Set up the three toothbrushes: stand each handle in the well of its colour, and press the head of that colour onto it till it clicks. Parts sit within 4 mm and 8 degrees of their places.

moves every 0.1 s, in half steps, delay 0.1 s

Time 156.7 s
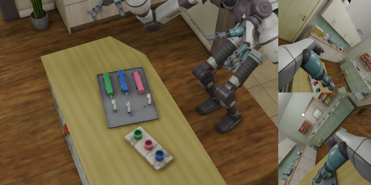C550 R454819646501515401400508500119t521486652i530630654m506630655e512912742 L572764524409527469466492594119t521513652i530370654m506370654e682823516

hold
R500502500 L500498500
L500494500e481506497
L501486501e470514492
Re519494503 L500482500e464508495
Re523492504 L500476500e466502496
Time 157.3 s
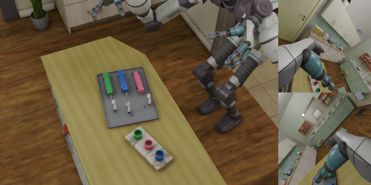C550 R454819646501515401400508500119t521486652i530630654m506630655e514911742 L573762524408526470466492594119t521513652i530370654m506370654e677824515

Re527490505 L500472500e466496496
Re533488505 L501468501e466492499
R500502500e536486505 L500464500e466486499
Re537484506 L500460500e465482501
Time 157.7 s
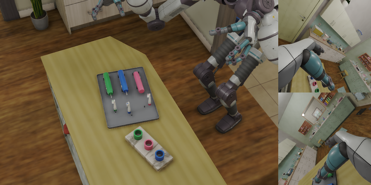C550 R454819646501515401400508500119t521486652i530630654m506630655e520909743 L573756524409526469466492594119t521513652i530370654m506370654e670822515

Re537484506 L500458500e465482501
Re537482506 L500454500e463478502
Re537480506 L499454501e463476502
Re537480506 L500454500e473472503
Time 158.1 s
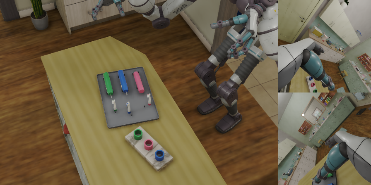C550 R454819646501515401400508500119t521486652i530630654m506630655e528905745 L573747524409526469466492594119t521513652i530370654m506370654e662818515

Re537478506 L500456500e485466502
Re536478505 L500458500e495464503
Re536476505 L500460500e497464503
R500500500e536476505 L499462499e502464504
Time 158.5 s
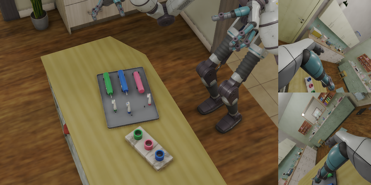C550 R454819646501515401400508500119t521486652i530630654m506630655e535900746 L573738524409526469466492594119t521513652i530370654m506370654e660811515

Re533476505 L499466499e502468504
R500500500e526480504 L499472499e502474504
R500500500e521484503 L500476500e500478503
Re514486502 L500482500e499484501
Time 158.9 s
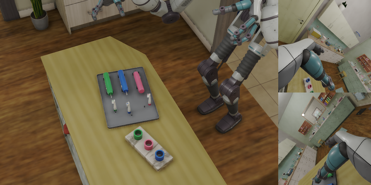C550 R454819646501515401400508500119t521486652i530630654m506630655e541896747 L573731524409527469466492594119t521513652i530370654m506370654e660805516

R500498500 L499488499e499490501
hold
hold
hold
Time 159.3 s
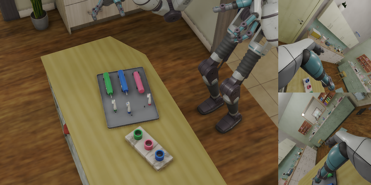C550 R454819646501515401400509500119t521486652i530630654m506630655e542895747 L573730523409527469466492594119t521513652i530370654m506370654e660804516

hold
hold
R501502496503496500500t500502501i500498501m500498500 L498508493500502497500t500498501i500502501m500502500e530500500
R502506489506492500500t500505501i500495501m500494500 L497522482500506497500t500495501i500505501m500506500e549510506
R504510477508486499500t500508501i500492501m500491500 L498540466498510493500t500492501i500508501m500509500e569530510
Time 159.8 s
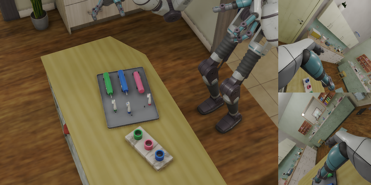C550 R454819645503516401400509499119t521488652i530628654m506629654e541894748 L572731523409528470467493594119t521512652i530372654m506371654e665804517

R505516467513480498500t500510501i500491500m500490500 L497556455498516490500t500490501i500509500m500510500e579546517
R506520460518474497500t500510500i500490500m500490500 L495564445497518489500t500490500i500510500m500510500e591550521
R507524456521472497500t500511500i500490500m500489500 L495570442497518489500t500489500i500510500m500511500e587550526
R509524454523472499500t500511500i500490500m500489500 L495570442498518487500t500489500i500510500m500511500
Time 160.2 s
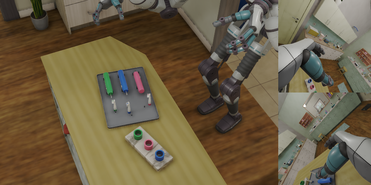C550 R456823638517526405402511485096t522500653i530616655m506617654e532888751 L571742514408533480477496597096t522500653i530384655m506383654e681814521

R508524451524472500500t500511500i500489500m500489500 L495570442498520487500t500489500i500511500m500511500
R510524450526472501500t500511500i500489500m500489500 L494572441497520489500t500489500i500511500m500511500
R510526450529474504500t500510500i500489500m500489500 L494574441497518489500t500490500i500511500m500511500
R510526450530476505500t500510500i500489500m500489500 L492574440498518487500t500490500i500511500m500511500
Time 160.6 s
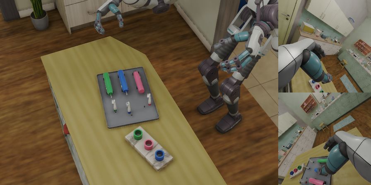C550 R459829629535541416406515468069t522513653i530602655m506603655e519879750 L570757503409541492491499600069t522487653i530398655m506398654e692824526

R513524450530478508500t500509500i500489500m500489500 L492574440496520486500t500491500i500511500m500511500
R513522450532480509500t500509500i500495500m500494500 L492574440496520486500t500491500i500505500m500506500
R514522451533484514500t500508500i500495500m500495500 L494574441498518487500t500492500i500505500m500505500
R514522451535486515500t500503500i500496500m500496500 L494574441497518489500t500497500i500504500m500504500
